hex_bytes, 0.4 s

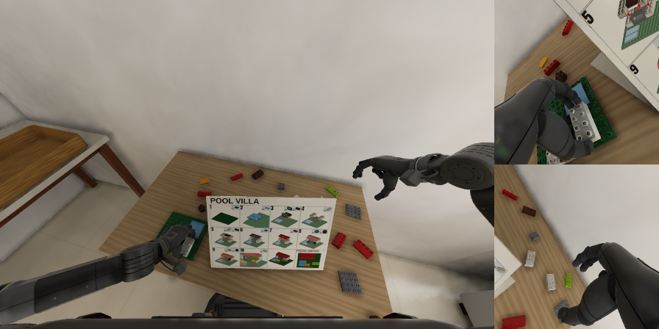R 372 414 299, 0 100 1, -26 -1 97, 69, tips 15 5 125, 24 89 126, 6 89 125, -10 40 66, -22 39 59. L -231 663 201, 0 100 0, -28 0 -96, 58, tips 15 -9 124, 24 -83 126, 6 -83 125, -11 -43 56, -22 -42 51. Base. Head 0 47. Camera 726, 0 73 68, 100 0 0

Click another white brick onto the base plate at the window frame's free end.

8008008008008008004938008008008008008008008008008008008008008008007F080191E8008008008C4800800800800800800800800800800800800800800800800800800800800
